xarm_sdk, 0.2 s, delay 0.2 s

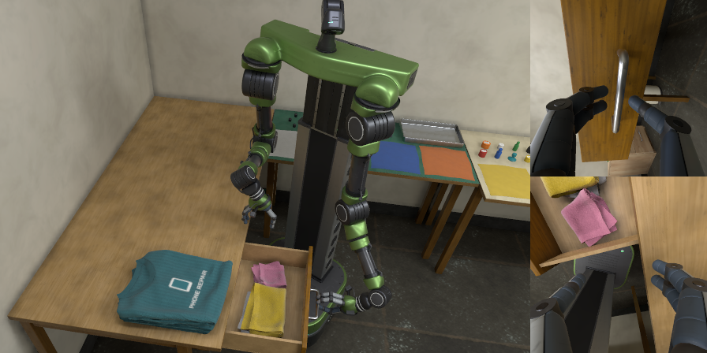R 251 -80 842, 0 0 -100, 33 -94 0, 92, tips 0 -55 146, 12 54 147, -12 54 147. L 313 272 657, 49 -87 -10, -5 9 -99, 28, tips 0 23 145, 12 -23 146, -12 -23 146. Base. Camera 1240 583 2113, -64 -42 -65, -58 81 5
right.set_servo_cartesian([250.8, -79.5, 842.2, -179.8, 0.1, 19.2])
right.set_gripper_position(617)
right.move_thumb(0.0, -54.8, 145.9)
right.move_index(11.5, 54.2, 146.8)
right.move_middle(-11.5, 53.6, 146.6)
left.set_servo_cartesian([312.7, 272.3, 657.2, -96.0, -0.1, -150.6])
left.set_gripper_position(192)
left.move_thumb(0.0, 22.7, 144.9)
left.move_index(11.5, -22.6, 146.3)
left.move_middle(-11.5, -23.2, 146.1)
base.move(0.0, 0.0, 0.0)

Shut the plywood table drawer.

right.set_servo_cartesian([250.8, -79.4, 842.2, -179.8, 0.1, 19.2])
right.set_gripper_position(621)
right.move_thumb(0.0, -54.5, 145.8)
right.move_index(11.5, 54.6, 146.8)
right.move_middle(-11.5, 54.0, 146.5)
left.set_servo_cartesian([318.4, 261.8, 656.7, -96.0, -0.1, -150.5])
left.set_gripper_position(143)
left.move_thumb(0.0, 20.7, 145.0)
left.move_index(11.5, -19.9, 146.5)
left.move_middle(-11.5, -21.5, 146.3)
